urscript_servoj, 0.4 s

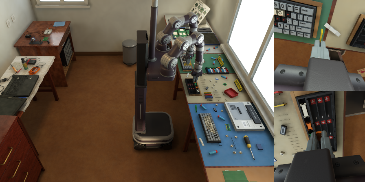R joints -33 42 34 90 0 13 122, 369 8 104, 0 0 -100, -100 -1 0, 13. L joints 19 37 32 108 5 3 -24, 351 288 119, 0 -1 -100, 1 -100 1, 2. Torso joints 799. Base. Camera -216 -1641 1435, 1 75 -66, 100 -2 0
servoj([-0.5701, 0.7379, 0.5944, 1.5786, -0.0018, 0.2283, 2.1368]) # right
rq_move(220) # right
servoj([0.3346, 0.6539, 0.5573, 1.8763, 0.0914, 0.0567, -0.4177]) # left
rq_move(250) # left
set_torso([0.799])
set_base([0.000, 0.000, 0.0000])

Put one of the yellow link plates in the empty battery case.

servoj([-0.5562, 0.7697, 0.5768, 1.5402, -0.0034, 0.2529, 2.1240]) # right
rq_move(255) # right
servoj([0.3370, 0.6547, 0.5582, 1.8727, 0.0944, 0.0593, -0.4223]) # left
rq_move(255) # left
